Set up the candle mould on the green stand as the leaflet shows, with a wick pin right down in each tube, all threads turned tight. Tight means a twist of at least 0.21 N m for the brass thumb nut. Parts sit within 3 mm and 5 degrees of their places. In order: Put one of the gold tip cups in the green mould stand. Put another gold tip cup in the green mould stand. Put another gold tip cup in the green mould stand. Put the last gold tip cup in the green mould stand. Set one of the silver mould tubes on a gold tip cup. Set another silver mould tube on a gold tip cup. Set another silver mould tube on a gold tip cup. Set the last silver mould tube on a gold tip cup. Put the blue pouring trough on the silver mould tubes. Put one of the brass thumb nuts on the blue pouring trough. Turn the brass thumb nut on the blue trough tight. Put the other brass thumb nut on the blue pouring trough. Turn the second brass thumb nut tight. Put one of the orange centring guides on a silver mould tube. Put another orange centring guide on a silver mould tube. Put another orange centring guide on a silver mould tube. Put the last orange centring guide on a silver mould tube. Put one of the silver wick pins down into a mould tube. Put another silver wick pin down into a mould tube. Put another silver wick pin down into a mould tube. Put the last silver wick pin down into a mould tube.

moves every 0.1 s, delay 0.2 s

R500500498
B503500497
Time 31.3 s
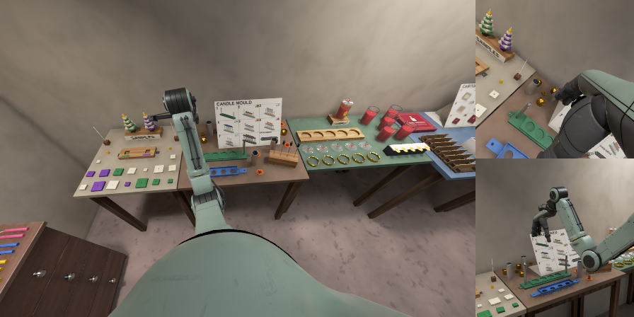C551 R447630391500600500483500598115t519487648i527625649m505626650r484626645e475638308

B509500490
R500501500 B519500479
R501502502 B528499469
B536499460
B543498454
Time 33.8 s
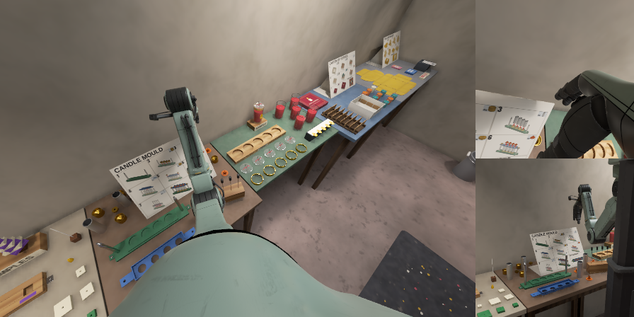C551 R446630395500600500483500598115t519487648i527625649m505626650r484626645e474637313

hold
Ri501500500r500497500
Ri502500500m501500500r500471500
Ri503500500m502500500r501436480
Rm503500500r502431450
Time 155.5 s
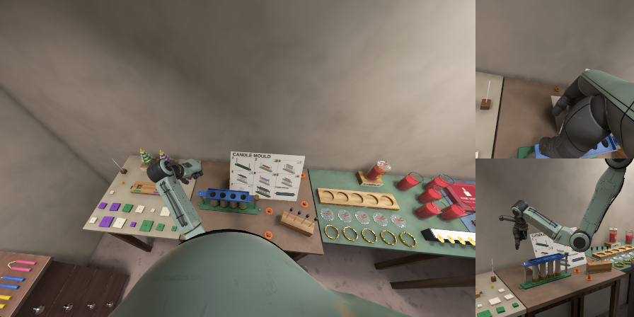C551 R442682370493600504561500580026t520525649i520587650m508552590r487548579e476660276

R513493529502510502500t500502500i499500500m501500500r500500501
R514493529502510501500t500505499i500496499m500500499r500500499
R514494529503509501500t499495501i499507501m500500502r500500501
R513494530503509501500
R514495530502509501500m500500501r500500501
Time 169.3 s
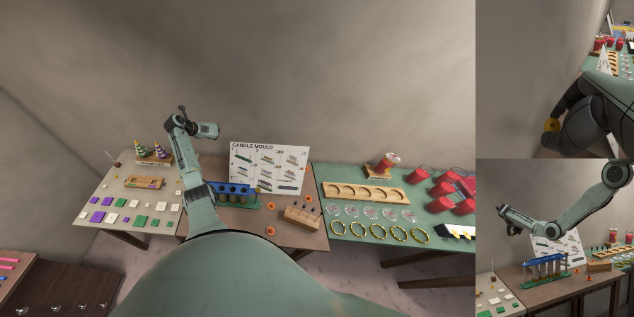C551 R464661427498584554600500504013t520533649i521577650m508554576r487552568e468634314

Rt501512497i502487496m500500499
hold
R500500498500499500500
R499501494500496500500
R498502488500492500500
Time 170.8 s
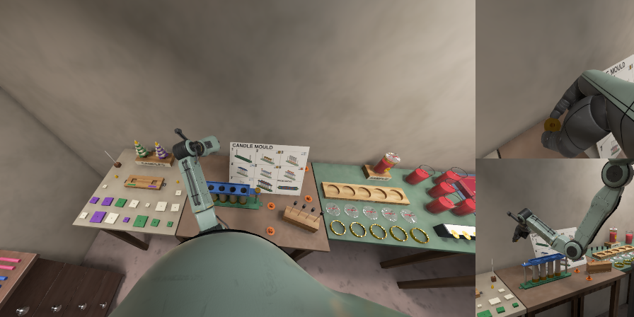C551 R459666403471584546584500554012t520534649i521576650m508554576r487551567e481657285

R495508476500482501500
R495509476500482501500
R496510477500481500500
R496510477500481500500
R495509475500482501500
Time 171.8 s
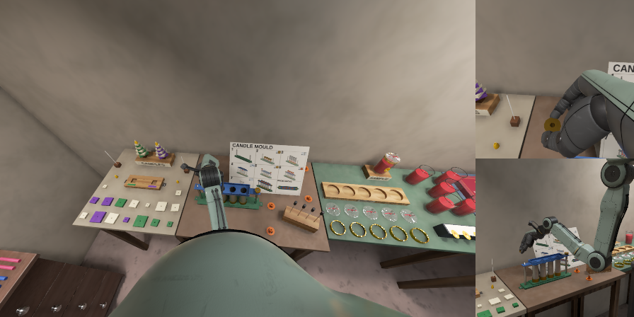C551 R451675371448584514526500597012t520534648i521576650m508554576r487551567e495666256

R496509486499492501500
R499510494
hold
hold
R500499500
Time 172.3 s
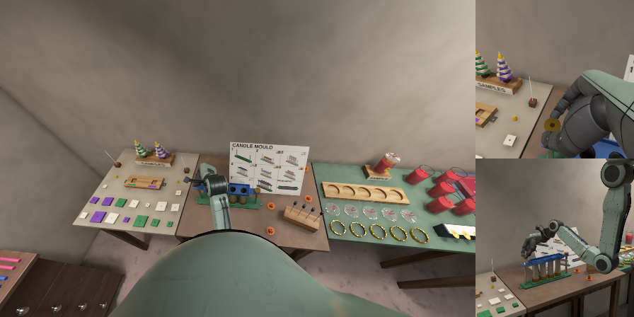C551 R449680362446584505510500600012t520534648i521576650m508554576r487551567e497667250

hold
R499502500
R499507500
R499511501
R499511501
R499509500
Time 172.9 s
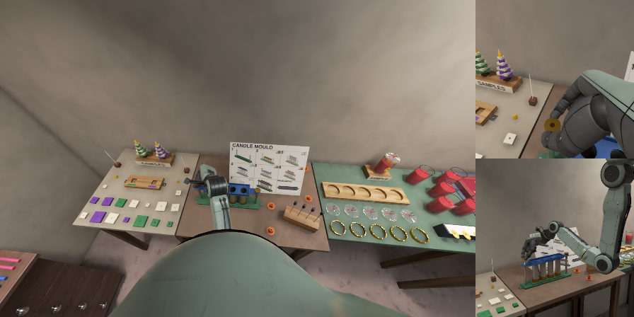C551 R449682362446584505510500600012t520534648i521576650m508554576r487551567e497667249

R500508500t501509498i501491498
R500508500t501505499i500495499
R500507500m500500501r500500501
R500505500m500500502r500500502
hold
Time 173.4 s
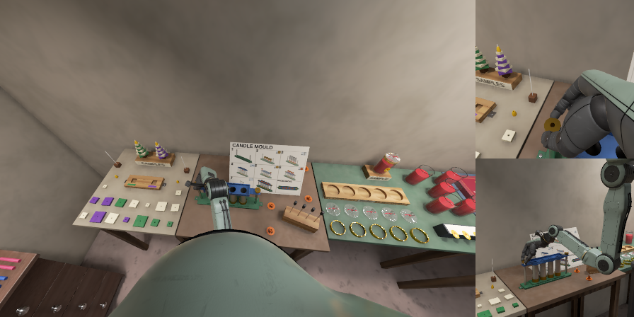C551 R448687362446584505510500600013t520534649i520577650m508554576r487551567e497667248

Rt502507498i501493498m500500502
Rt501506499i501494499m500500501
hold
Rt500504499i500497499
Rt500501500i500499500
Rt500499500i500501500
hold
Rt500499500i500501500
Rt500499500i500501500
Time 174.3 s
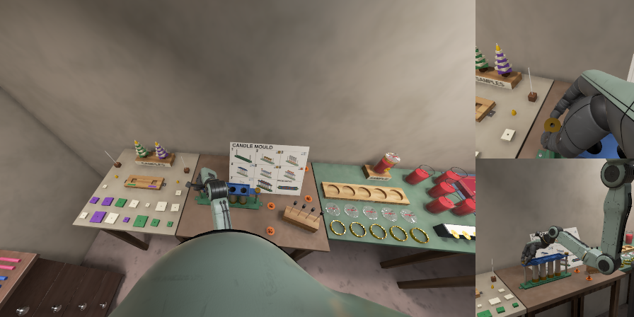C551 R448688362446584505510500599015t520532649i521578650m508554578r487551569e497667248

Rt500496500i499504500
hold
Ri499504500m500500502r500499503
Rt499500500m500499506r500498506
Rm500500505r500499506
Rm499501505r500499506
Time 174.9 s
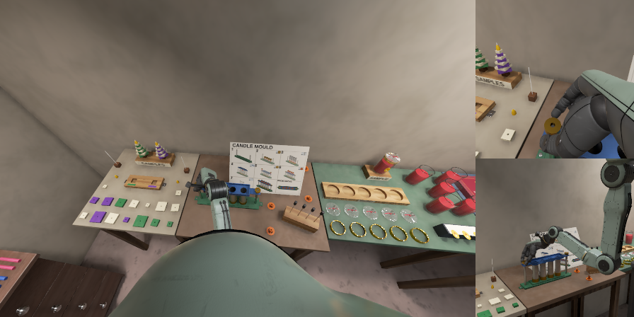C551 R448688362446584505510500599021t520528649i520583650m508553580r487550572e497667248

Rm499501504r500499505
Rm500500503
Rm500500503
hold
Rm500500502
Rt500499500i500501500m500500502
Rt500493501i501510501m499501508
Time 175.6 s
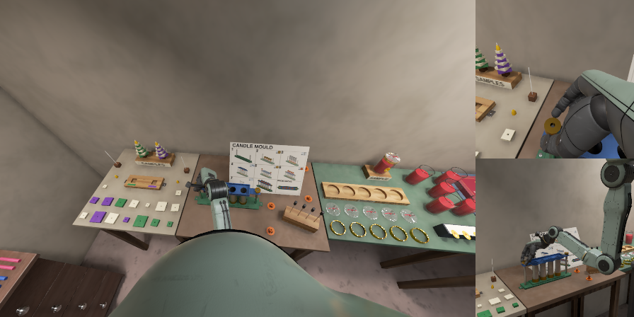C551 R448688362446584505510500599021t519529649i520584651m508553588r487549579e497667248

Rt500479502i501523502m498509533
Rt500469501i505532500m497539555
Rt500467498i507526499m500566551
Rt500477496i507519496m501556527
Ri506509498m503537506
Rm502515500
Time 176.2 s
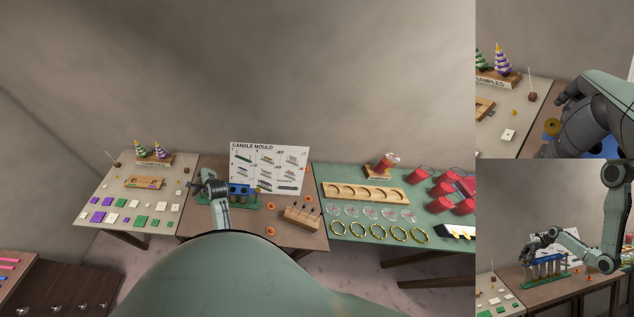C551 R448688362446584505510500599084t519498650i524616651m505587644r487549579e497667248

Rt500499500
hold
hold
R500497500t500508502i501497501m500498500
R500493500t500511501i501494500m500494499
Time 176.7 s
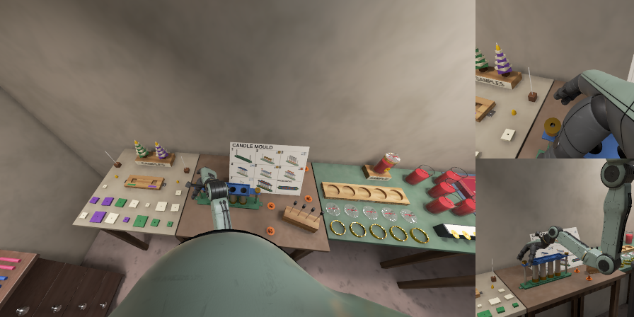C551 R448688362446584505510500599115t519487647i530624649m508625650r487549579e497667248

R500491500t500513501i500491501m500491500
R500491500t500511500i500490500m500489500
R500492500500499499500t500510500i500490500m500489501
R499493500500499497500t500510500i500490500m500489500
R499494500500500497500t500511500i500491500m500489500
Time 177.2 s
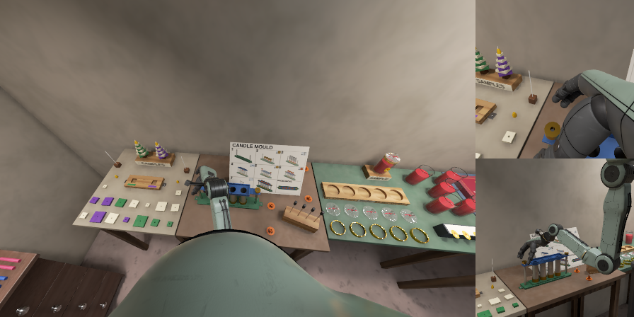C551 R449684362446584505510500600089t519504649i531611651m508613650r487549579e497667249

R499494500500500497500t500511500i500490500m500489500
R499495500499500495500t500509500i500490500m500489500
R499497500499500494500t500508500i500490500m500489500
R499498500499500493500t500508500i500490500m500489500
R498498500499500492500t500508500i500494500m500495500
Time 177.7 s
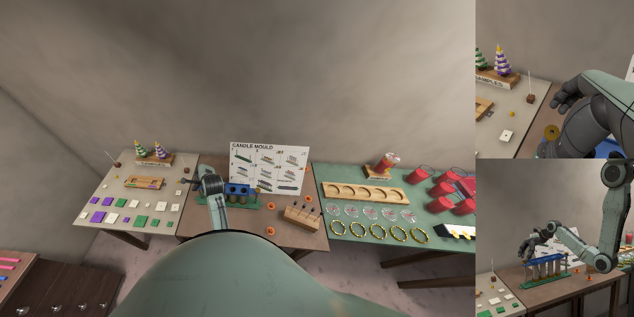C551 R448682362453588504510500600058t519519649i531596650m508595650r487549579e496667252

R498498500499500492500t500502500i500494500m500495500
R499499500499500492500t500503500i500495500m500496500
R498499500500499492500t500502499i500496499m500497499
R498499501500499492500t500501500m500499500
R498500500499500492500t500501500m500499500
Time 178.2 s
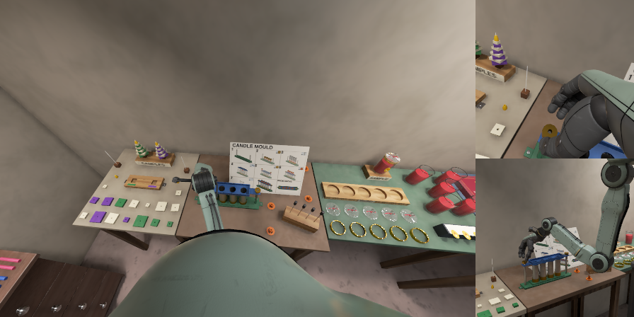C551 R448681362467594503509500600041t519526649i531586650m508586650r487549579e494666257

R498500500499500492500
R498499500499500492500
R499499500499500492500
R499500500499500493500
R498500500499500493500
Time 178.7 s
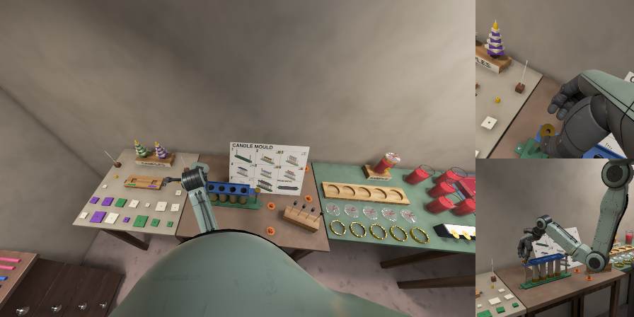C551 R448681362482598502509500600040t519527649i531585650m508585650r487549579e491665261

R498500500499500493500
R498500500499500494500
R499500500500500495500
R499499500500500495500
R499500500499500496500
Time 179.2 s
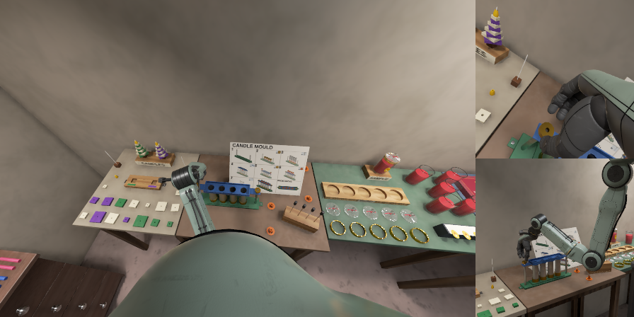C551 R448681362493600501510500600040t519527649i531585650m508585650r487549579e488665263

R499500500499500497500
R500500500500500498500
R500500500500500498500
hold
hold
